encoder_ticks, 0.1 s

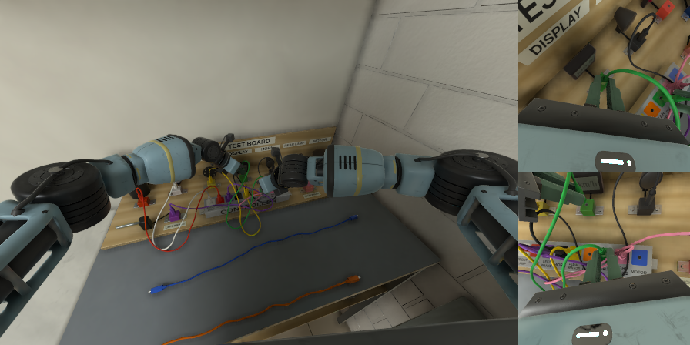R joints 102 29 -102 97 54 -50 56, 584 -61 78, 55 29 -78, 46 -89 -1, 12. L joints 100 14 -102 56 100 -38 -10, 688 30 72, 42 -46 -78, -74 -67 0, 12. Torso joints 490. Base. Head -4 40. Camera 135 -6 523, 76 -5 -64, -7 -100 0
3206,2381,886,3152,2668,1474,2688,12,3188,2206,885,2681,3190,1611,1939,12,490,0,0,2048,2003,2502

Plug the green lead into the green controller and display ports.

3206,2381,886,3152,2668,1473,2688,0,3184,2203,887,2674,3191,1612,1933,0,490,0,0,2048,2002,2501
